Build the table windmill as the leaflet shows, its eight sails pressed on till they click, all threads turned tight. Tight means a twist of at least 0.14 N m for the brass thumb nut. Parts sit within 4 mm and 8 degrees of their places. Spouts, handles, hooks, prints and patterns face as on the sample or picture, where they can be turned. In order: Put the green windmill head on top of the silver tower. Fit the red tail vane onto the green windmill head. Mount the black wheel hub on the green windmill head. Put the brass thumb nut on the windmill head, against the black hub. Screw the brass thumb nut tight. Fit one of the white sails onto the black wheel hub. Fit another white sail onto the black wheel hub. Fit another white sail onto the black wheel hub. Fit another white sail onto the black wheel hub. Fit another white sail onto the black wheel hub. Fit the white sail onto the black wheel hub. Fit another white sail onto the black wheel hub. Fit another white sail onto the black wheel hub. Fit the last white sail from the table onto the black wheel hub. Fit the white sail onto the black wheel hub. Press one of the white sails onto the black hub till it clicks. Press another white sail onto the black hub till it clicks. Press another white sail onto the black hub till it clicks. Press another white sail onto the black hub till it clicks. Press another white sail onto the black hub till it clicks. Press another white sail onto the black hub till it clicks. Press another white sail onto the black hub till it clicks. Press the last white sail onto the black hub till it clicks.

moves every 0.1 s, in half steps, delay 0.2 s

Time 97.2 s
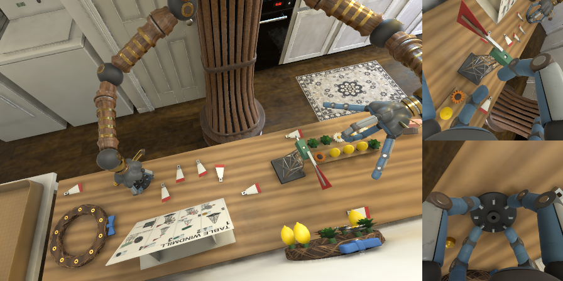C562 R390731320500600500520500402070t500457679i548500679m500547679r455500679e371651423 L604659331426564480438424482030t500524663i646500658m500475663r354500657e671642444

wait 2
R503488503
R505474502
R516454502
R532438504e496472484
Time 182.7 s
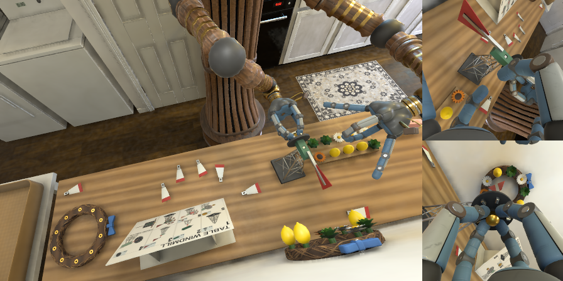C562 R571678347526501403412460476021t500479678i521500679m500520679r480500679e503597372 L604659331426564480438423483030t500524663i646500658m500475663r354500657e671642444

R497498503494500522500t500498500i502500500r498500500
R497498503489500541500t500497500i503500500m500503500r497500500
R499498503487500548500t500498500
R499498503489500543500i502500500m500503500r497500500
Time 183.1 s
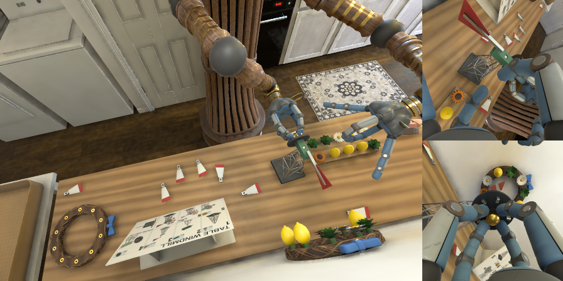C562 R570678348526501403415453476025t500477678i523500679m500522679r478500679e504596372 L604659331426564480438423482030t500524663i646500658m500475663r354500657e672642444

R498498501493500526500t500499500
hold
hold
hold
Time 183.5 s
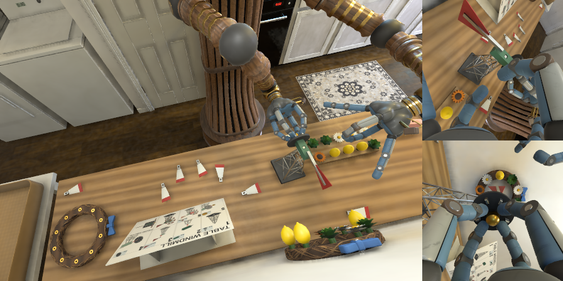C562 R571678348526501404433428481030t500475678i525500679m500525679r475500679e511590376 L604659331426564480438423483030t500524663i646500658m500475663r354500657e672642444

R497498503
Rt500502501i496500500m500496500r503500500
Rt500504501i494500500m500495500r505500500
R498498501t500504500m500495500
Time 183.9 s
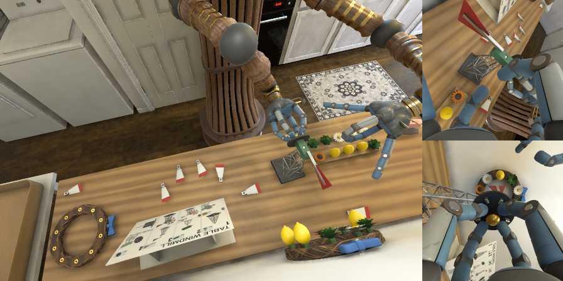C562 R571678348526501404433428481031t500475678i526500679m500526679r474500679e511590376 L604659331426564480438423483030t500524663i646500658m500475663r354500657e671642444

Rt500506500i494500500m500494500r505500500
Rt500506500i499500499m500499500r502500500
Rt500502499i495500498m500496498r503500499
Rt500505496i489500494m500490494r509500495
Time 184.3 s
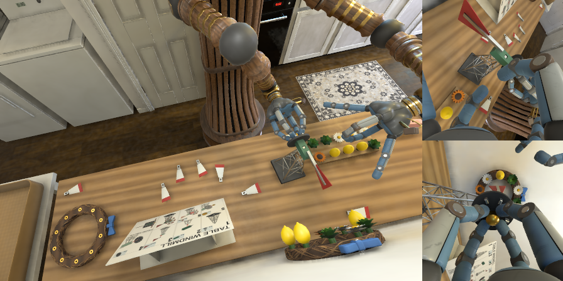C562 R571678348526501404433428481023t500479679i521500680m500522680r478500679e511590376 L604659331426564480438423483030t500524663i646500658m500475663r354500657e671642444

Rt500508494i484500492m500484491r514500492
Rt500507496i488500494m500488494r511500494
R498498501t500506497
hold
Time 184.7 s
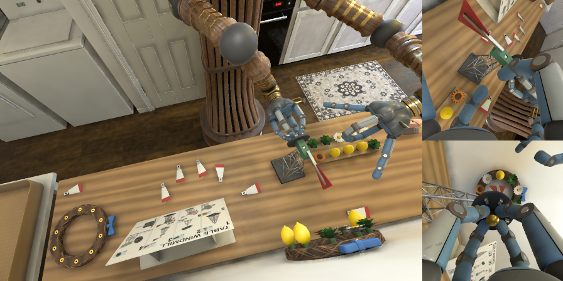C562 R571678348526501403433428481021t500480679i520500679m500521679r480500679e511590376 L604659331426564480438423483030t500524663i646500658m500475663r354500657e671642444

R497500499
R497500499502500495500
R497498499505500476500
R497498499511500459500t500508496i486501493m501487493r512500494
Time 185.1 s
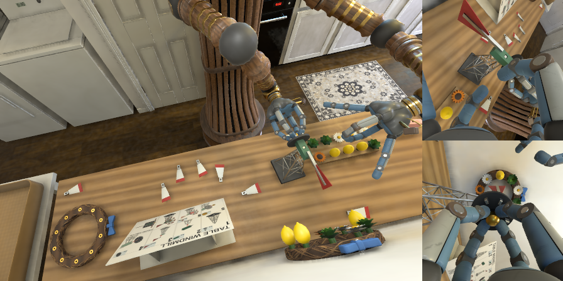C562 R571678347526501404433428481021t500480679i520500679m500521679r480500678e511590376 L604659331426564480438423483030t500524663i646500658m500475663r354500657e672642444

R497500499513500452500t500509495i485502492m500485492r513500493
R497500499512500456500i484502491r514499492
R497498499507500474500r514499493
Rm498485492
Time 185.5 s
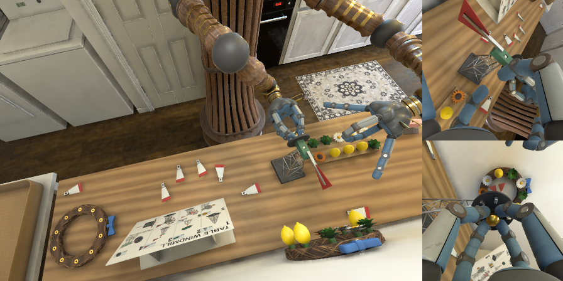C562 R571678347526501404415453476020t500480678i520499679m501520679r480501678e505594373 L604659331426564480438423483030t500524663i646500658m500475663r354500657e671642444

Ri484503492r513498493
hold
Rt500506497i489502495m499489495r510499495
R498500501t500502500i497500499m500497499r503500499
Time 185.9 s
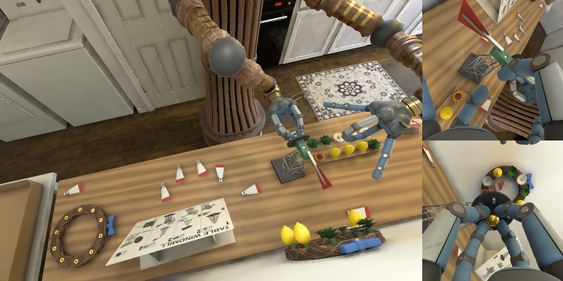C562 R571678347526501404412459475020t500481678i520499679m500520679r480501678e503596372 L604659331426564480438423483030t500524663i646500658m500475663r354500657e671642444

R499500503t500499500i501500500m500501500r499500500
R497498503t500499500m500501500r499500500
R497498503500500504500t500498499i501500499m500502499r498500499
R497498503494500522500t500498499i502500499m500502499r498500499
R497498503488500539500t500496500i504500500m500503500r496500500
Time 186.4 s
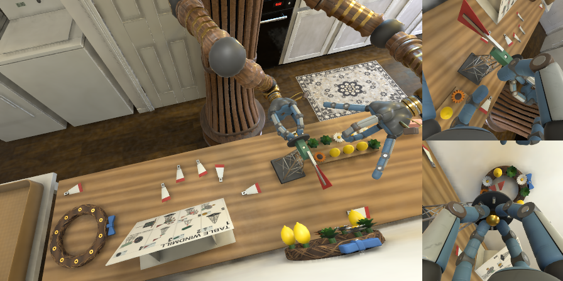C562 R571678348526501404412459475023t500479679i522499680m501522679r478501679e503597372 L604659331426564480438423483030t500524663i646500658m500475663r354500657e671642444

R499498503486500546500t500497500i504500500m500503500r497500500
R498498501489500543500
R498498501493500526500r499500500
hold
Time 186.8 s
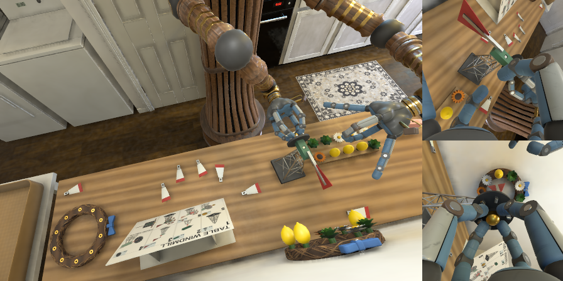C562 R571678348527501404425437479029t500476678i525499679m501525679r475501678e509592375 L604659331426564480438423483030t500524663i646500658m500475663r354500657e672642444

hold
hold
Rt500501501i497501500m499498501r502499501
Rt500503501i495501500m499497501r503499501
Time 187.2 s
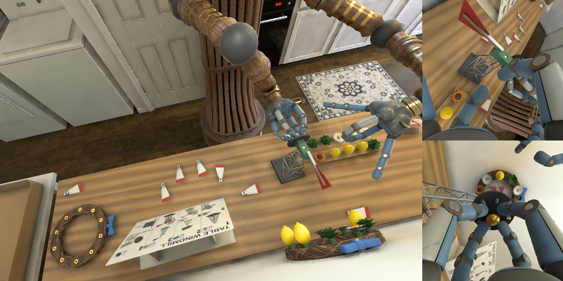C562 R571678348527501404433428481030t500475678i526499679m501525678r475501678e511590376 L604659331426564480438423483030t500524663i646500658m500475663r354500657e671642444

R497498499m499496501r504499501
Rt500505500i495500500m500495500r505500500
Rt500505500i495500500m500494500r506500500
Rt500505500i500501500m500499500r506500500
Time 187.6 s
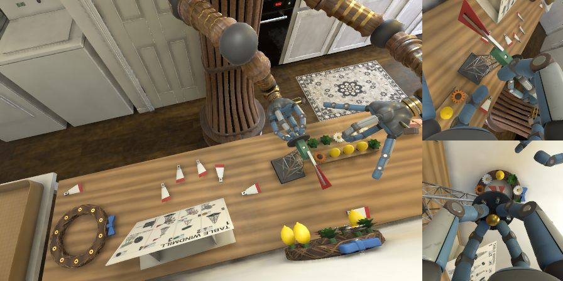C562 R571678347526501404433428481025t500478679i522500679m500523679r477500679e511590376 L604659331426564480438423483030t500524663i646500658m500475663r354500657e672642444

Rt500502498i495500497m500495497r505500497
Rt500506496i490500494m500489494r510500494
Rt500508494i485500492m500484491r513500491
Rt500507496i489500494m500488494r511500494
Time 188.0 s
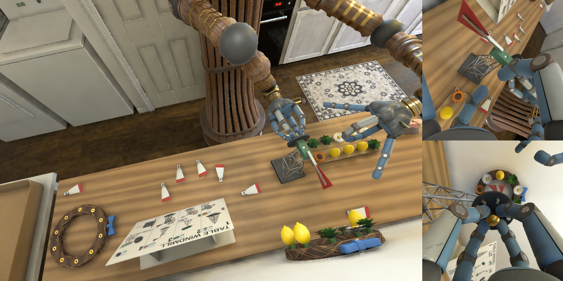C562 R571678347526501404433428481021t500480680i521500679m500522680r480500680e511590376 L604659331426564480438423483030t500524663i646500658m500475663r354500657e672642444

Ri489500495r510500495
Rt500506497
R498498501
hold
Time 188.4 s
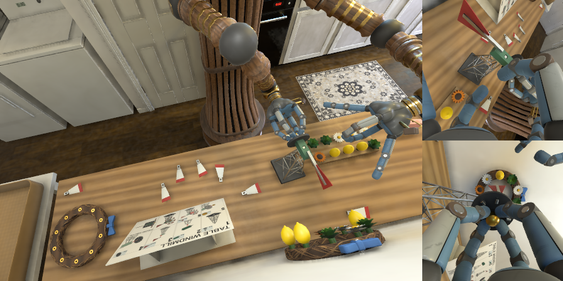C562 R571678347526501404433428481020t500480678i520500679m500520679r480500679e511590376 L604659331426564480438423483030t500524663i646500658m500475663r354500657e672642444

R498500501502500495500
R498500501506500478500
R497498499510502461500
R497498499513502452500t500507497i488501494m500488494r512500494
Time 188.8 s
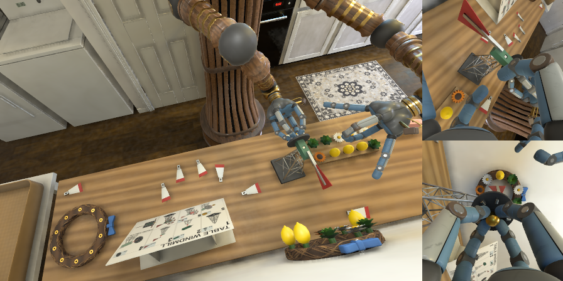C562 R571678347526501404430431480020t500480678i520499679m500520679r480500679e510590376 L604659331426564480438423483030t500524663i646500658m500475663r354500657e672642444

R498498501512500454500t500508496i487501493m500486493r513500493
R498500501507498474500t500509495i485501492m500485492r515499492
hold
Rt500509495m499485492r514499492
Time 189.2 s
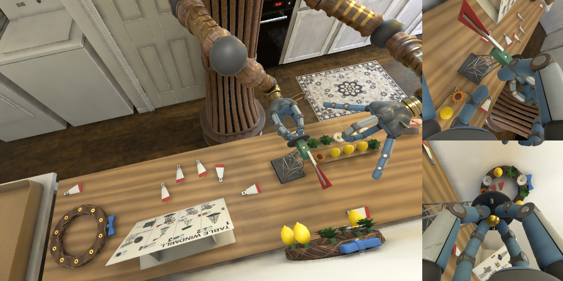C562 R571678347526501403412458476020t500480678i520499679m501520679r480500679e504596372 L604659331426564480438423483030t500524663i646500658m500475663r354500657e671642444

R498498501500500500500
hold
Rt500508496i486501493r513499493
Rt500505498i491501496m500491496r508500496
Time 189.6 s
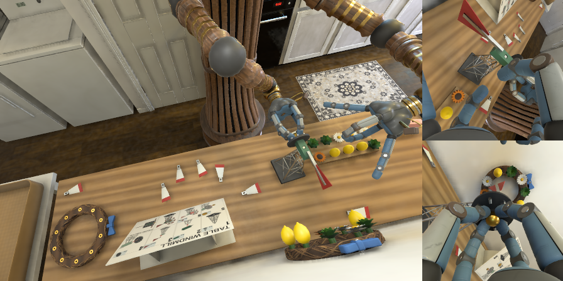C562 R571678347526501404412459475019t500481678i520500679m500520679r480500678e503596372 L604659331426564480438423483030t500524663i646500658m500475663r354500657e671642444

Rt500502499i497500499m500497499r503500499
R497500503t500499500i501500500m500501500r499500500
Rm500501500r499500500
R497498503499500503500t500498499i502500499m500502499r498500499
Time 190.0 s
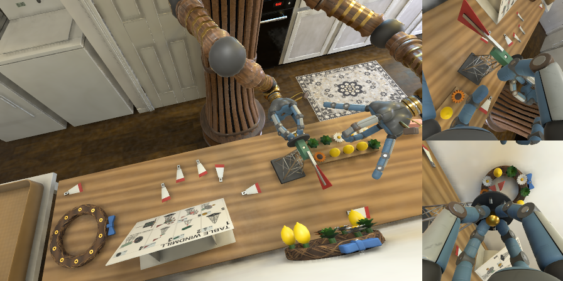C562 R571678347526501404412459475021t500480679i520499679m500521679r480500679e503596372 L604659331426564480438423483030t500524663i646500658m500475663r354500657e671642444

R497498503495500519500t500498500i502500500m500502500r498500500
R497498503490500539500t500496500i504500500m500504500r496500500
R499496503487500548500i504500500
R499498503488500546500t500498500i504500500m500503500
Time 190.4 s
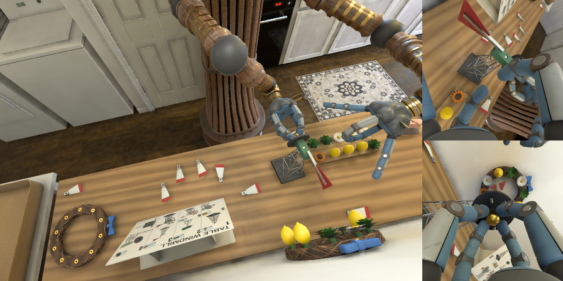C562 R571678347526501404417450477025t500477678i523500679m500523679r478500679e504595372 L604659331426564480438423482030t500524663i646500658m500475663r354500657e672642444

R498498501492500527500r499500500
Rm500502500
hold
Rm500502501
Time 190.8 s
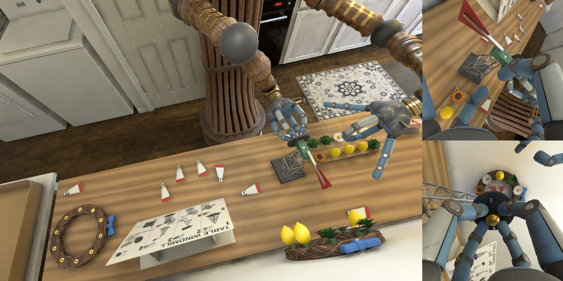C562 R571678348527501404433428481029t500475678i526500678m500525678r475500679e511590376 L604659331426564480438423483030t500524663i646500658m500475663r354500657e672642444

Rt500501501i500500501m500499501r502500501
R497498499t500504501i497501501m500496501r504500501
Rr505500500
R498498496t500505500i496500501m500495500r506500500
Rt500501499i495500500m500494499r506500499
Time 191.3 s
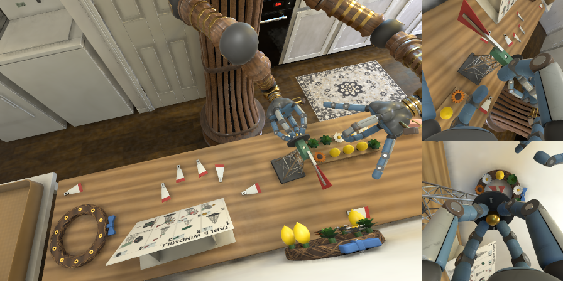C562 R571678348526501404433428481027t500477679i525500679m500524679r477500679e511590376 L604659331426564480438423483030t500524663i646500658m500475663r354500657e671642444

R499498498t500502499i499500499m500498499r502500499
R499498498501500497500t500506497i494500496m500493496r507500495
R498500496507500480500t500510495i488500493m500488493r513500492
R499500498512500461500t500511494i486500492m500485492r516500491
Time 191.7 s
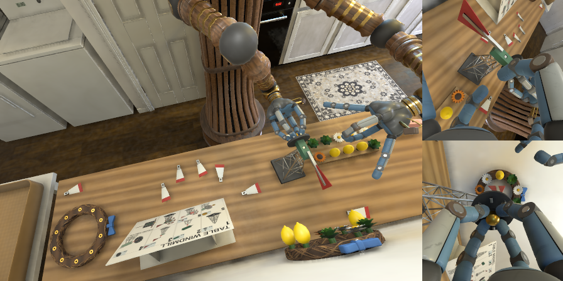C562 R571678347526501404433428481022t500479679i522500679m500521679r480500680e511590376 L604659331426564480438423483030t500524663i646500658m500475663r354500657e671642444

R497498499513500452500
R497498499511500452500t500510495m499485492
R497498499507500469500
hold
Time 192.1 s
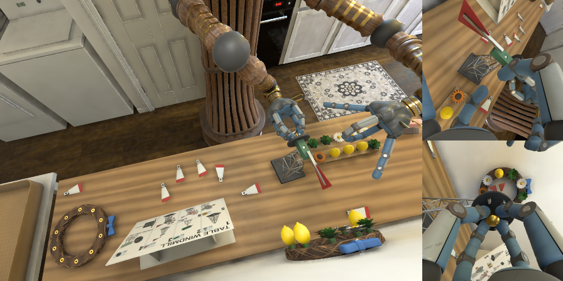C562 R571678347526502403416451476020t500480678i521500678m501520678r481500678e506594373 L604659331426564480438423483030t500524663i646500658m500475663r354500657e671642444

hold
R498498501t500507496i490500495m500489494r511500494
R499498503t500502499i497500499m500496499r504500499
R497498503t500499500i501500500m500501500r499500500
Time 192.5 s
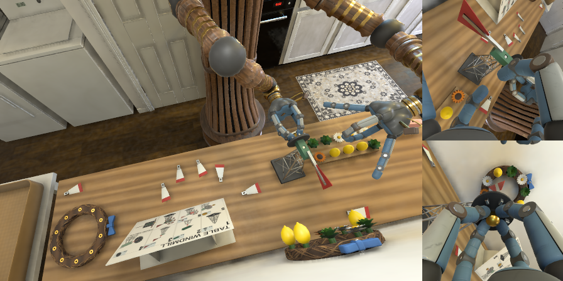C562 R571678347526501404412459476020t500480678i521500678m500520678r481500678e503596372 L604659331426564480438423483030t500524663i646500658m500475663r354500657e671642444

R497498503499500503500t500499500i501500500m500501500r499500500
R497498503495500519500t500498499i502500499m500502499r498500499
R499498503490500539500i502500499m500502499r498500499
R499498503487500548500t500497500i503500500m500503500r497500500
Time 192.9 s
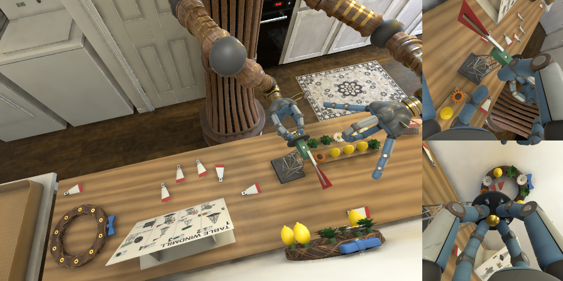C562 R571678347526501404413456476023t500478679i523500678m500522679r479500679e503596372 L604659331426564480438423482030t500524663i646500658m500475663r354500657e671642444

R499498503488500546500m500503500
R496498502493500526500i501500500r497500500
R496498502497500510500t500498500i500500501m500502500
Rr498500500
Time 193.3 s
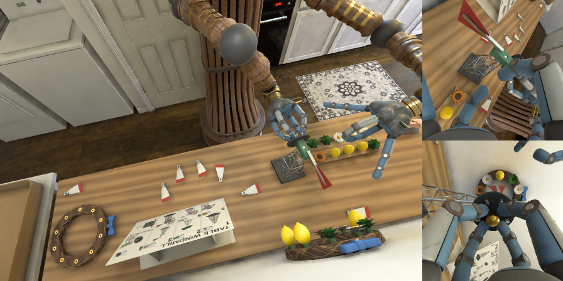C562 R571678347527501404432429481029t500476678i525500678m500525678r476500678e510590376 L604659331426564480438423483030t500524663i646500658m500475663r354500657e672642444

Ri501500501
Rt500502501i499500501m500498501r502500501
R498498501t500504500i496500500m500496500r504500500
Rt500504500i495500500
Rt500505500i494500500m500495500r505500500
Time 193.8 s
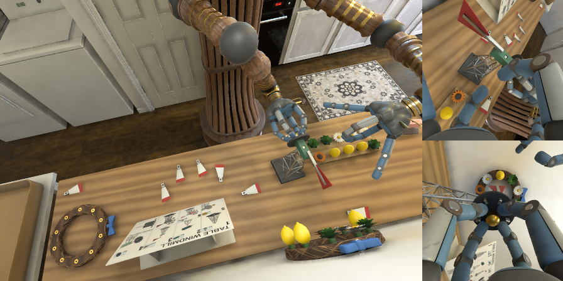C562 R571678347526501404434428481031t500474679i525500679m500526679r474500679e511590376 L604659331426564480438423483030t500524663i646500658m500475663r354500657e671642444

Rt500504500i495500500m500495500r504500500
Rt500501500i498500499m500499500r501500500
Rt500503498i493500496m500494497r506500497
Rt500507495i488500492m500489493r511500493
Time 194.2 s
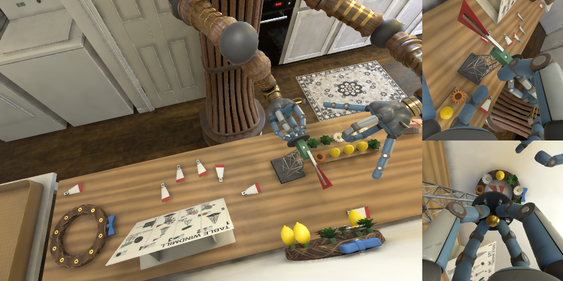C562 R571678347526501404434428481023t500479679i521500680m500522680r478500679e511590376 L604659331426564480438423483030t500524663i646500658m500475663r354500657e671642444

Rt500510494i484500491m500485491r515500491
Ri485500492m500486492r514500492
R498498501t500505497i490500495m500491495r509500495
Rm500492496
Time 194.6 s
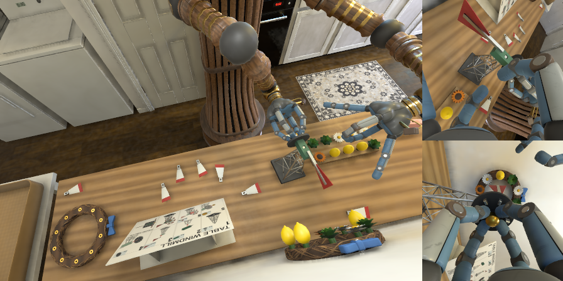C562 R571678347526501404434428481020t500480678i520500678m500520678r480500678e511590376 L604659331426564480438423482030t500524663i646500658m500475663r354500657e671642444

R497498499502500495500m500491496
R497500499509500468500
R498500501516502439500
R496500500522502416500t500507497i489501495m499490495r511500495
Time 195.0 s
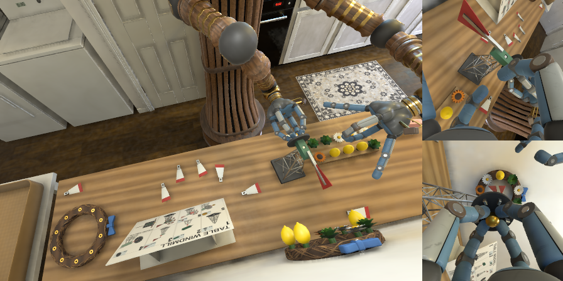C562 R571678347526502404430431480021t500480678i520500678m500521678r479500678e511590376 L604659331426564480438423483030t500524663i646500658m500475663r354500657e671642444

R496498500525500401500t500508497i487502494m499488494r512499494
R498500501527500396500t500509496i486502493m498487493r513499493
R498500501528500394500r513498493
R496500500526500394500
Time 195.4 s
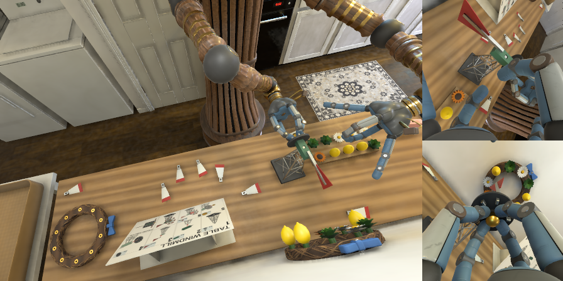C562 R571678347526502403404491474020t500480678i520499679m501520678r480501678e498601369 L604659331426564480438423482030t500524663i646500658m500475663r354500657e671642444

R496498500526500394500
R498500501526502394500
R498500501526502394500
R496500502526500394500i486503492
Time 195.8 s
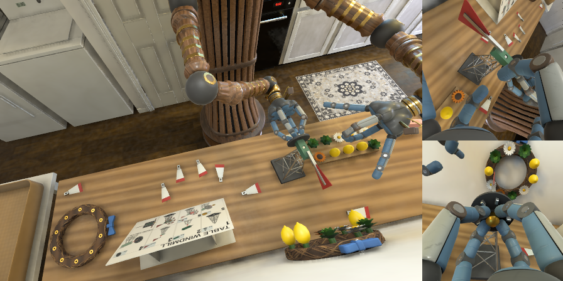C562 R571678347526502403428567482020t500480678i520499678m501520678r480501678e481619365 L604659331426564480438423483030t500524663i646500658m500475663r354500657e672642444

R496500502526500394500
R496500502526500394500
R498500501526500394500
R498500501526500394500
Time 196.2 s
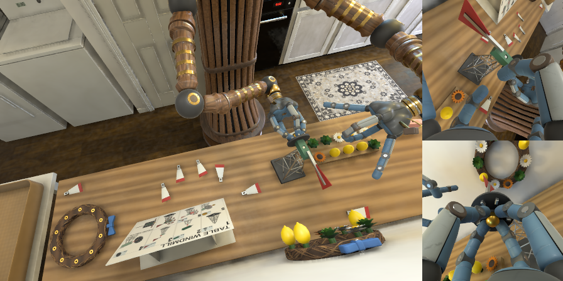C562 R571678347526502403498600501020t500481678i520499678m501520678r480501678e467642368 L604659331426564480438423483030t500524663i646500658m500475663r354500657e672642444

R496500502527500396500e456598552
R496500502527500396500
R498500501526500394500i486503493m498487493r513497493e470594564
R498500501526502394500
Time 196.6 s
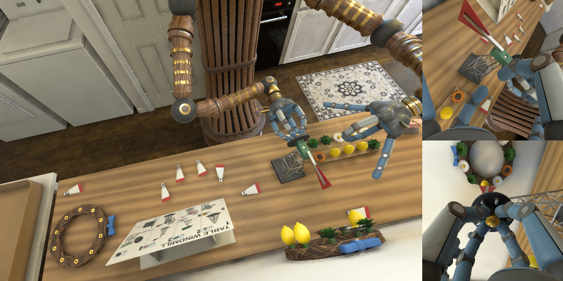C562 R571678347526502403569570520020t500481678i520500678m500520678r480501678e456665377 L604659331426564480438423483030t500524663i646500658m500475663r354500657e671642444

R496500502528502394500e482588574
R496500502528500394500
R498500501526500394500e494576580
R499498503526502394500
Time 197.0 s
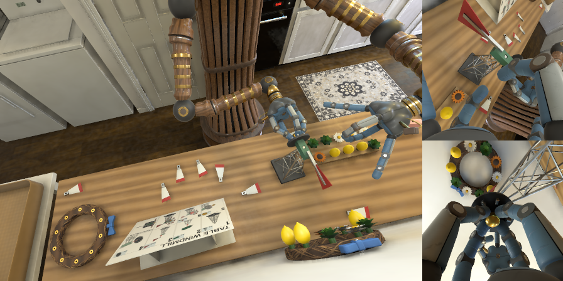C562 R571678347526502403597495526020t500480678i520500678m500520678r480500678e451685392 L604659331426564480438423483030t500524663i646500658m500475663r354500657e671642444

R499498503526502394500e506566584
R496500502527500396500
R496500502527500396500e512554584
R496498502527502396500
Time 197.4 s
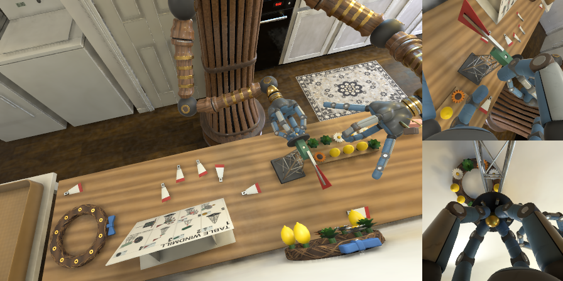C562 R571678347526502403563424515020t500480678i520500678m500520678r480500678e452701411 L604659331426564480438423483030t500524663i646500658m500475663r354500657e671642444

R499498503525502397500e523542583
R497500503525502397500
R496500502526500394500e527532578
R496498502526500394500
